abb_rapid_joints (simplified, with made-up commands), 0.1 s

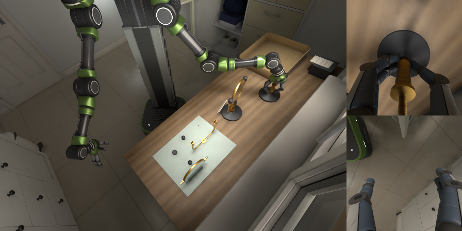R joints -1 51 24 0 -115 1, 646 -212 -9, 0 0 -100, 100 0 0, 126, tips 0 -75 146, 12 74 147, -12 74 147. L joints 84 30 71 11 -62 164, 167 846 42, 0 0 -100, 35 94 0, 21, tips 0 20 145, 12 -19 146, -12 -18 146. Torso joints 566. Base. Camera 948 405 946, -53 -17 -83, -11 98 -13
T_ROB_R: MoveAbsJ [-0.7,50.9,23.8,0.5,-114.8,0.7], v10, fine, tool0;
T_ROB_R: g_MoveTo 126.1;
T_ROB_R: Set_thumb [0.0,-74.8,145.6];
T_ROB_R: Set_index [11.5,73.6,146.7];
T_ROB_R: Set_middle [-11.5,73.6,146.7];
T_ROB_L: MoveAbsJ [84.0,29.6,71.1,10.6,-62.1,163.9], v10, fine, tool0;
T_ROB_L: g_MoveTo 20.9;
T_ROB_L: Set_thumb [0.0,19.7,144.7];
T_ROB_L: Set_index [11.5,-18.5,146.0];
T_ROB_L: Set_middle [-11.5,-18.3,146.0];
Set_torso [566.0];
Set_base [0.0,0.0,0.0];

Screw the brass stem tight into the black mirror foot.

T_ROB_R: MoveAbsJ [-0.6,50.8,24.1,0.5,-114.9,0.7], v20, fine, tool0;
T_ROB_L: MoveAbsJ [86.8,32.4,66.6,28.1,-70.4,133.8], v800, fine, tool0;
T_ROB_L: g_MoveTo 4.5;
T_ROB_L: Set_thumb [0.0,6.3,139.7];
T_ROB_L: Set_index [11.5,-9.0,143.3];
T_ROB_L: Set_middle [-11.5,-8.8,143.0];
